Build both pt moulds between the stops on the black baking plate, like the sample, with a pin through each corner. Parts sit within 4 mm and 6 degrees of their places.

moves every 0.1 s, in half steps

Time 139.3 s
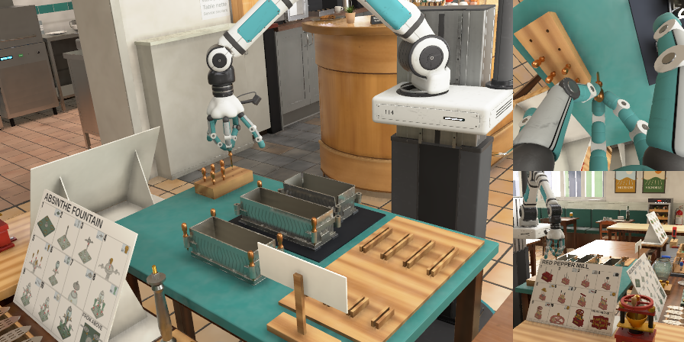C521 R471618612500600500448500414007t500490645i592470644m507510646r493510646l407470643e557500623

R514498375500476500500
R514498375500476500500
R513498376498478499500
R513498385497480501500
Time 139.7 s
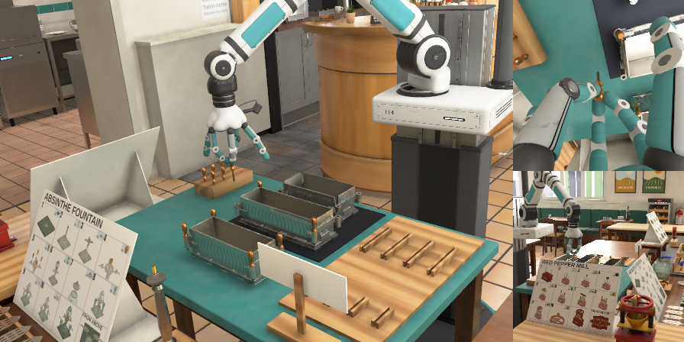C521 R474618587500600501462501407007t500490645i590471645m507510646r493510646l410471645e557502612

R511498399497480501500
R507500432498486499500
R505504465500494500500
R502514489499498502500
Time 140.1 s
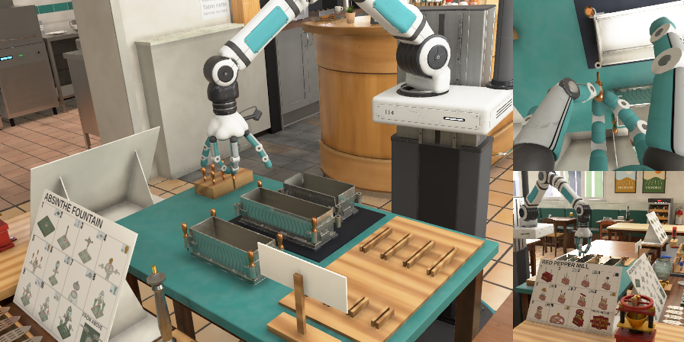C521 R475619571500600501472501404007t500490645i590471645m507510646r493510646l411471645e557505605

R501522498
R501516503
hold
hold
hold
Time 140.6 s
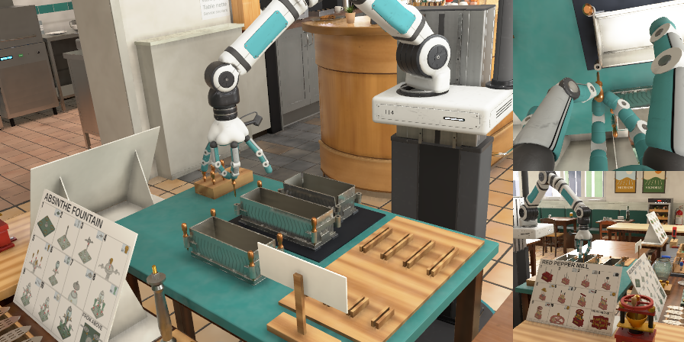C521 R475623571500600500472500404007t500490645i590471645m507510646r493510646l411471645e555506604

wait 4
R501500503
R502504504497500501500
R502508504
R502508504497500501500
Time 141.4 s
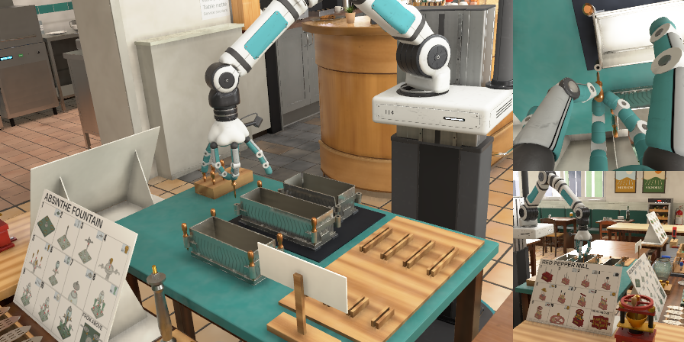C521 R475624571499600499472499404007t500490645i590471645m507510646r493510646l411471645e555506604

R501510503
R501510503497500501500
R502510501
R503510502t500522483r514481483
